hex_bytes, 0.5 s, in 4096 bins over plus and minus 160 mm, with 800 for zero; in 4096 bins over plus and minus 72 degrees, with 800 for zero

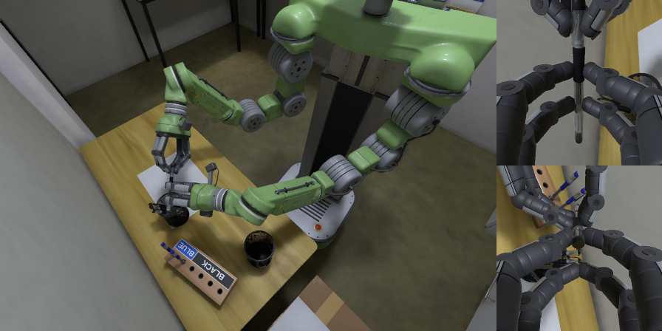R -247 553 387, -15 59 -79, -70 -63 -34, 4, tips 18 -10 146, 18 10 146, -18 4 145, -18 -5 145. L -237 580 328, -92 24 32, 38 78 50, 5, tips 18 10 146, 18 -11 146, -18 -10 146, -18 10 146. Base. Camera 805, -3 82 58, 100 4 0

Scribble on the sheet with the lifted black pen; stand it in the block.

7F28008778047FA80EFFF8008008008008008008008008008008008007FF7FE807800800800FFF800800800800800800800800800800800800800800800
